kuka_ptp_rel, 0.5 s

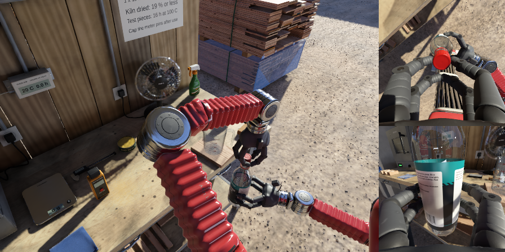R joints 39 19 -66 87 134 -19 -2, 490 164 1006, 23 97 0, 97 -23 -1, 64, tips 18 -42 146, 18 38 146, -18 39 146, -18 -41 146. L joints 129 34 -119 102 119 -79 158, 475 162 1195, 0 0 -100, 18 -98 -1, 28, tips 18 21 147, 18 -23 146, -18 -7 142, -18 5 142. Torso joints 533. Camera -101 345 1822, 77 3 -64, 5 -100 0

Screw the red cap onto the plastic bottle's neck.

R: GRIP(49.5)
L: PTP_REL {A1 -0.15, A2 0.07, A3 -0.06, A4 -0.06, A5 -0.15, A6 0.07, A7 -0.11}
L: GRIP(13.2)
